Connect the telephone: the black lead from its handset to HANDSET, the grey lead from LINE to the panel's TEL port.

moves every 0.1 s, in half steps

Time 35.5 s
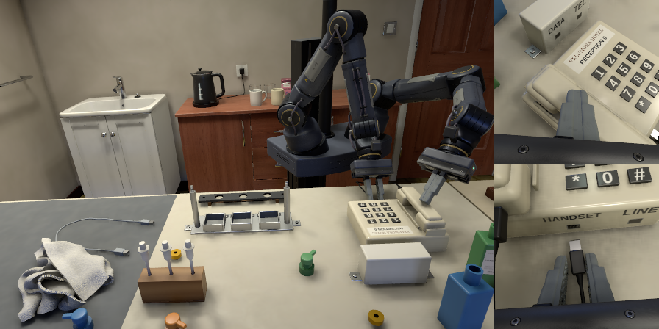C525 R584636451500576435400500500015e570517509 L598613417443571458442501581000e667564511

hold
hold
hold
R500492500
R500484500
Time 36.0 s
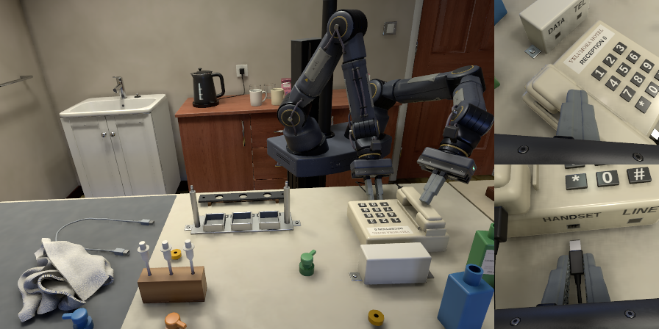C525 R584635451500576435400500500014e569516509 L598613417443571458442501581000e667564511

R499480498
R499484496
R500490498
R500496500
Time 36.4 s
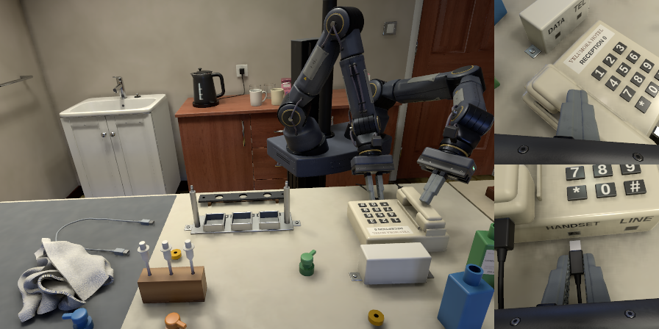C525 R584632450500576436400500500014e568514512 L598613417443571458442501581000e667564511

hold
hold
R499500496
R500500492
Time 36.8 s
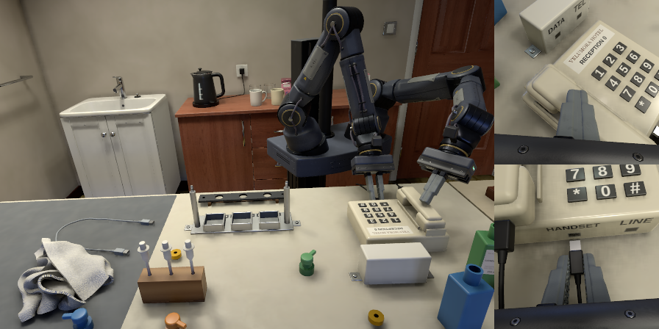C525 R584632450500576435400500500014e568515512 L598613417443571458442501581000e667564511

R501500490
R499500489
R499500489500498500500
R498500491
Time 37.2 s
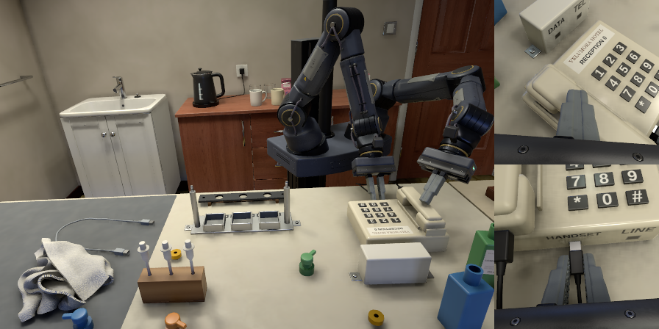C525 R584632447501576436400500499014e567515510 L598613417443571458442501581000e667564511

R499500496
hold
hold
R501502490
R500502484
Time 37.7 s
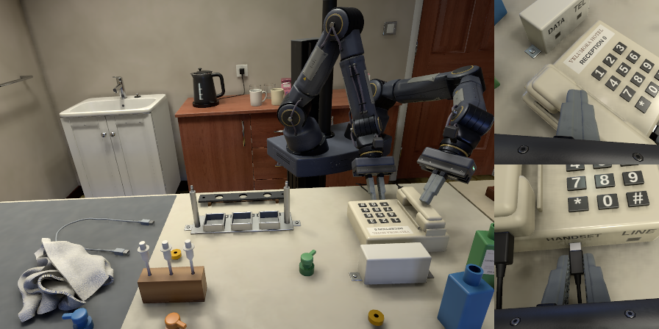C525 R584632447501576436400500499014e567515510 L598613417443571458442501581000e667564511

R499500479498500500500
R500502477
R501502473
R501500473496502501500
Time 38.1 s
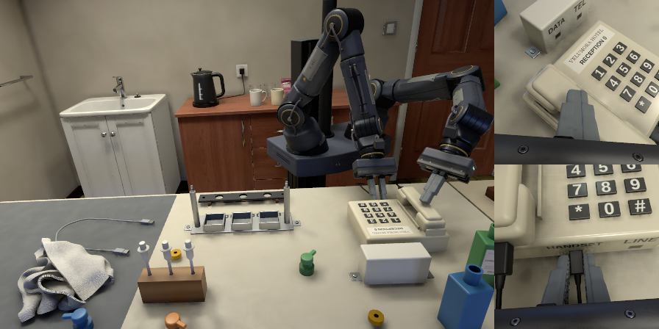C525 R584632445501577436400500499014e567516509 L598613417444571458442502581000e667564510

R499500473
hold
R499500473
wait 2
R499500481496500499500
R499500489
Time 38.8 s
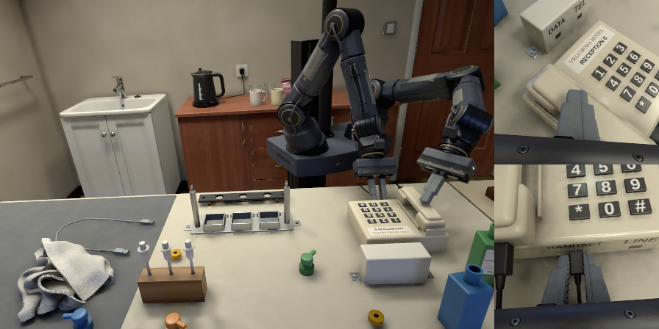C525 R584632445501577436400500499014e567516509 L598613417444571458442502581000e667564510

R499500498498500500500
R499500504
hold
hold
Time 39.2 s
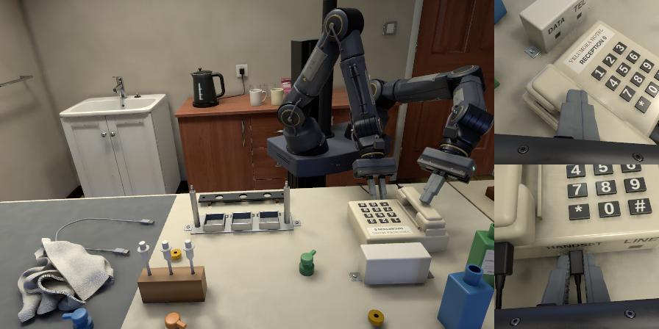C525 R584632445501576435400500499014e567515509 L598613417443571458442501581000e667564511

R499500504500500500514
hold
hold
hold
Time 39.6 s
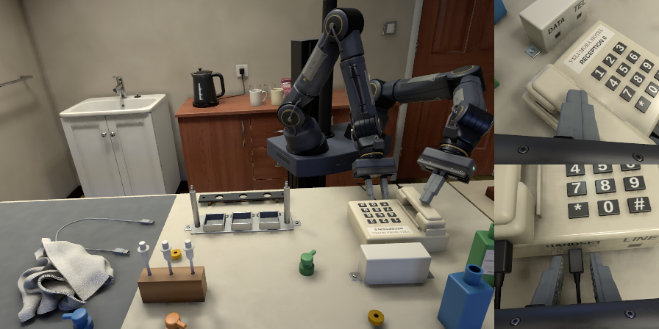C525 R584632445501576435400500499028e567515509 L598613417444571458442501581000e667564511

hold
R500500500
R500498502 L501536511
R499488510e505492522 L501516511
R499474520e495482538 L503490511
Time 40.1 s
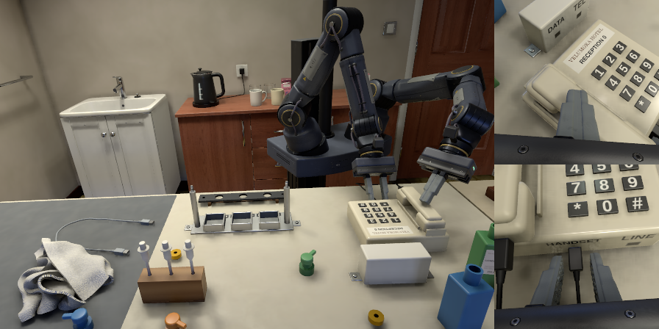C525 R584631446501577436400500499028e567515510 L599613417444573460442500582000e666563511

R497454530500498500500e473470549 L510452517
R487440526500494500500 L515418522503496497500
R473440501500486500500 L513426536500484498500
R459450473500480500500 L509456548502472499500
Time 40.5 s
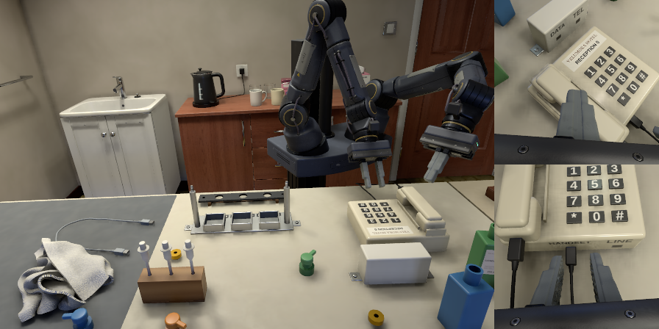C525 R580619449506577436400500492028e556508519 L601600423448574457436500577000e668554515

R450470452500476502500 L507478553502466499500
R446486445500474500500 L507484553503464497500
R442496444500474500500 L507486555503464497500e478410556
R442496444500476500500 L505484555502462499500
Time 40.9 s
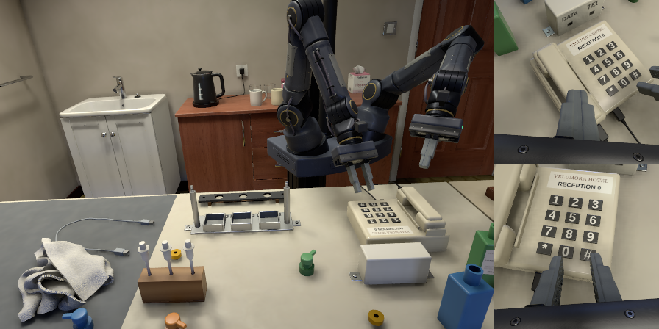C525 R569617437517577438404500474028e539507513 L603597434462576447419500558000e667536527

R447498449500478500500 L506486551502466499500
R450498452500478500500 L507488547502468499500
R454500455498478500500 L506490543502470499500
R455504458498480500500 L506488543502470500500
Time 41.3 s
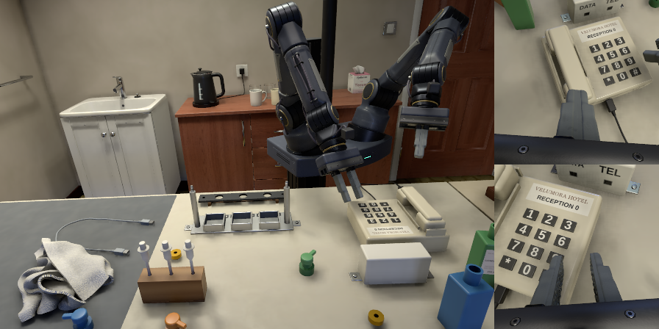C525 R559617427527577441409500458028e523510506 L604594443476577441407500538000e659521538

R454508462500482500500 L506488543502472500500
R460522463500482500500 L507488547502470499500
R464538462500482500500 L506488551502468499500
R477550467500486500500 L506486551504466499500
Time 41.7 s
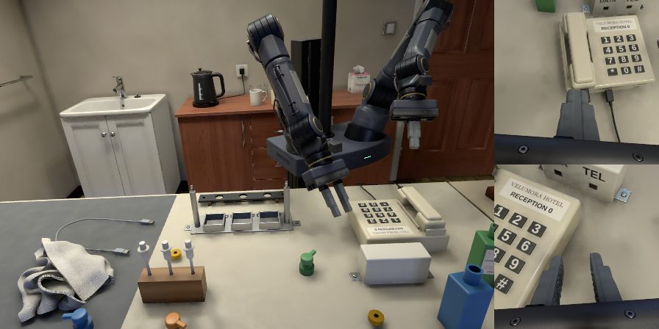C525 R551623419534577446415500447028e509518499 L605592453490578438401500516000e651513547

R498554477 L508486551504466501500
R510548484498498500500 L509488548502472500500
R511534490 L508492535500480498500
R505518497 L503494519500488498500
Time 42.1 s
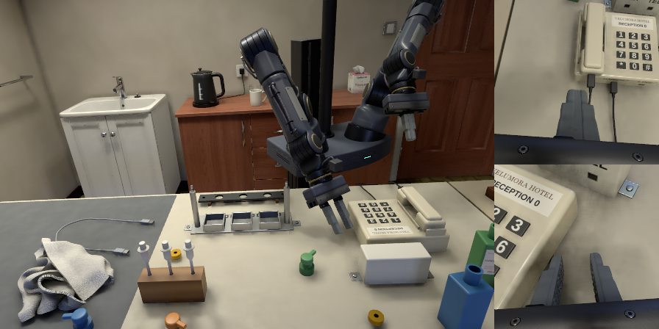C525 R552632415535577446417500445028e504526490 L606590461501578438400500498000e646509554

R502506500500500500500
hold
R501498502
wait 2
R501498502
R503498503
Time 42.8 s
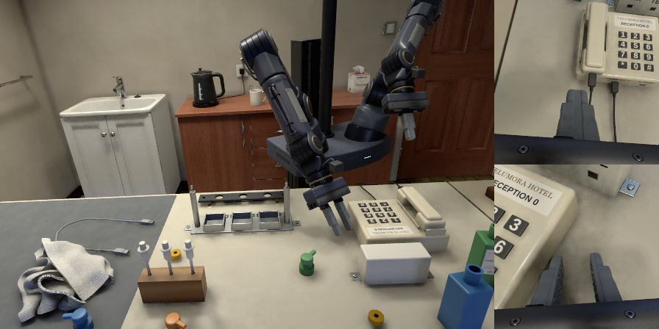C525 R552632415535577446417500445028e504527489 L606590461502579438400500497000e646508555

hold
hold
hold
R510498502
R520498501
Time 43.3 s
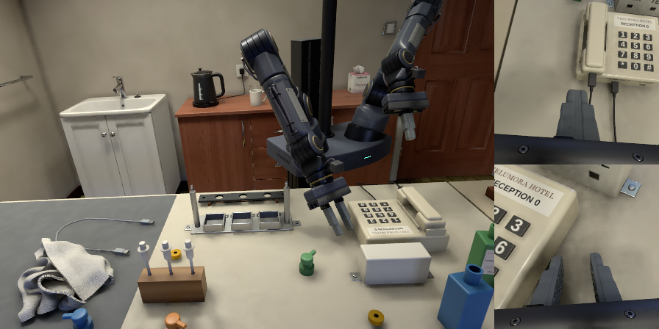C525 R553632415535577446417500445028e505527489 L606590461502579438400500497000e646508555

R526498502
R526498502
R532498504
R532498504
